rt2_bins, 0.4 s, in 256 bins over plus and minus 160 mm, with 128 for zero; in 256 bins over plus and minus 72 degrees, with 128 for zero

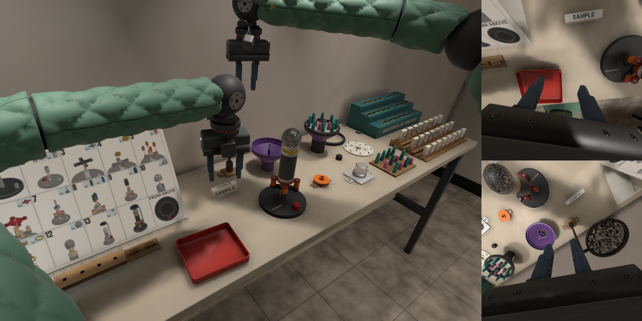R 855 -2 336, 0 0 -100, 12 99 0, 30. L 671 112 172, 0 0 -100, -8 -100 0, 59. Camera 104 273 587, 80 -28 -54, -31 -95 4

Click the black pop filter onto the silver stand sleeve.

0 158 146 127 128 128 45 186 128 128 128 128 128 128 119
